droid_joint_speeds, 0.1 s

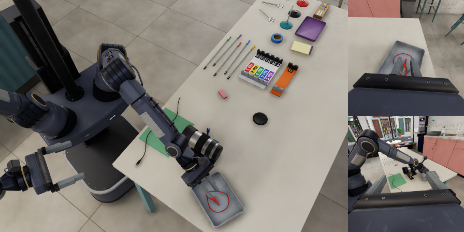R joints 3 11 -19 98 61 87 65, 449 -181 349, 22 95 -23, 98 -22 1, 110. L joints -32 66 -43 74 52 2 151, 747 126 81, 78 5 -63, 7 -100 0, 24. Torso joints 421. Camera 940 -168 1129, -43 33 -84, 67 74 -5

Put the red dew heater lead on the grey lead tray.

[0.00, 0.00, 0.00, 0.00, 0.00, 0.01, 0.00, 0.00, -0.06, -0.61, 0.28, 0.44, -0.21, -0.19, -0.35, 0.79, 0.001]
